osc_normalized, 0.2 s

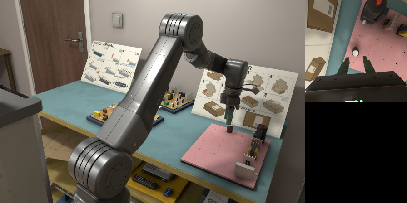R 686 -139 78, -1 0 -100, -90 -43 1, 42. Base. Camera -286 -362 568, 77 49 -41, 54 -84 3

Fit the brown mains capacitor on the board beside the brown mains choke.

[0.027, -0.063, -0.017, 0.005, -0.007, 0.092, 0.24, 0.000, 0.000, 0.000]
